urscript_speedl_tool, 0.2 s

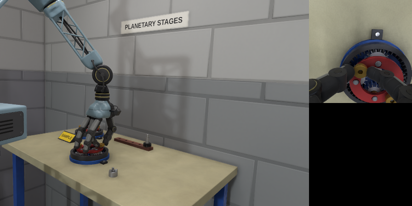R -210 278 934, 0 100 0, -63 0 -78, 18, tips 0 -22 176, 30 95 176, 0 20 178, -30 95 176. Base. Camera 348, 1 11 99, 100 -5 0

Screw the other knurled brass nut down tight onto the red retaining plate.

speedl(in_tool([0.005, -0.005, 0.004, 0.00, 0.00, -0.68]), a=5)
rq_move(247)
set_thumb([0.000, -0.043, 0.019])
set_index([0.000, 0.000, 0.000])
set_middle([0.000, 0.064, 0.025])
set_ring([0.000, 0.000, 0.000])
set_base([0.000, 0.000, 0.00])
